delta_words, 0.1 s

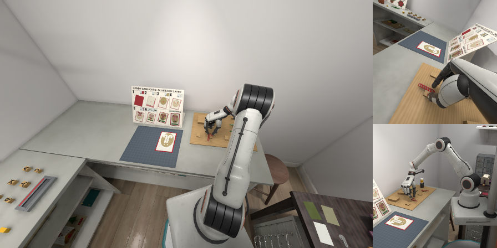R 181 715 591, -5 97 -22, -97 0 23, 5, tips 22 47 177, 22 86 178, 9 62 106, -14 57 94, -30 56 85. Base. Camera 1566, 0 73 69, 100 0 0

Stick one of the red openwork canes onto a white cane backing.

R down 4 near 1 open 4t500497500i500502500m500500500r500500499l500500500 B500500500
